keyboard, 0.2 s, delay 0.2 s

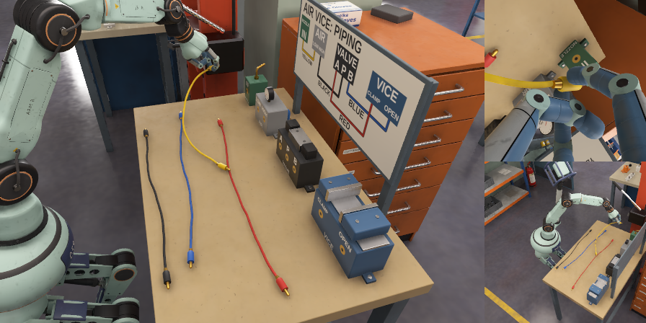R -103 541 1137, 44 84 32, 68 -54 50, 20, tips 0 28 101, 13 3 143, -12 2 143. Base. Camera 711, 0 64 76, 100 -1 0

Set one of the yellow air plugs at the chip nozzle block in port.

> d26 f25 w7 e6 x14
